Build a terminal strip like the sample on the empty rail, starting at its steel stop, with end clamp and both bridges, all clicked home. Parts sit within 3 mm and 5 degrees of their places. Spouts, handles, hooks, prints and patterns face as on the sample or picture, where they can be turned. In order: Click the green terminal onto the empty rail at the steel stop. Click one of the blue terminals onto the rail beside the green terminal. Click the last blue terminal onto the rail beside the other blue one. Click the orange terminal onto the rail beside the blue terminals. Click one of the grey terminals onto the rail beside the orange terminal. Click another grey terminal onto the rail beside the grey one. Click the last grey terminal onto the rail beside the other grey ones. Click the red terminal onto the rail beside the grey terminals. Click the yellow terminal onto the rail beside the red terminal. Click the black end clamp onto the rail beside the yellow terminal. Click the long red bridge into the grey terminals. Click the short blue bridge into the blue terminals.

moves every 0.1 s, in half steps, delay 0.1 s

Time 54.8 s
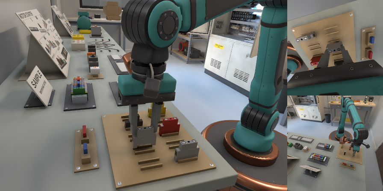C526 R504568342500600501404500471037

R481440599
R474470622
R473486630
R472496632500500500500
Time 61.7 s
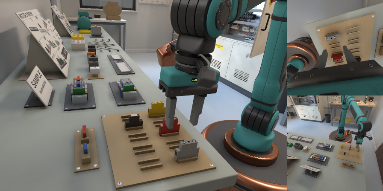C526 R526565340499600501404500471050

R513516479
hold
hold
hold
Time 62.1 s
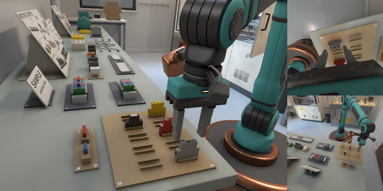C526 R528568336500600501404500471050

hold
hold
R499496504
R498496506
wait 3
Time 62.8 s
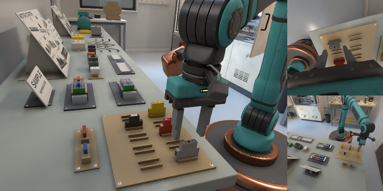C526 R528567336500600500404500471050

R501510502
R501522502
R501530502
R499528502
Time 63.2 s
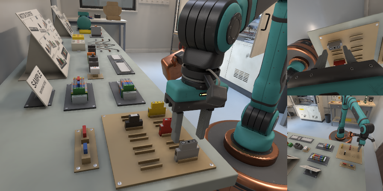C526 R528570336500600500404500471050

R501520502
hold
hold
hold
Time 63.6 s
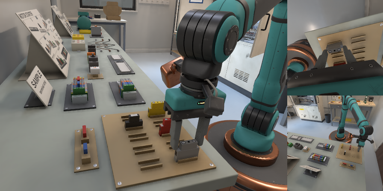C526 R528574336500600500404500471050

R499498502498500499460
R499498502498500499460
R501498502500500500460
R501498502500500500490
R501498502500500500490
